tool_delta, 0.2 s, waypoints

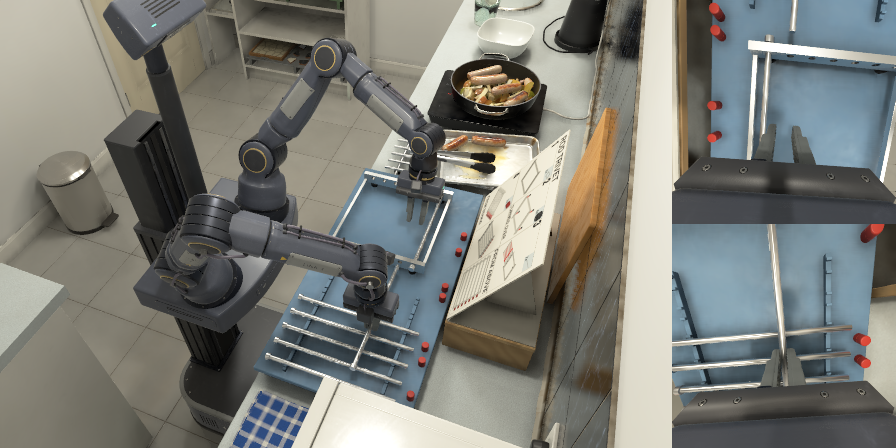R 33 1059 690, 2 100 6, 92 0 -39, 9. L 160 1036 992, -8 98 -19, -92 0 38, 22. Base. Camera 1164, -3 73 69, 100 5 0

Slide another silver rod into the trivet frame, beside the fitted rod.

R510500508499500499491 L500500500 B500500500
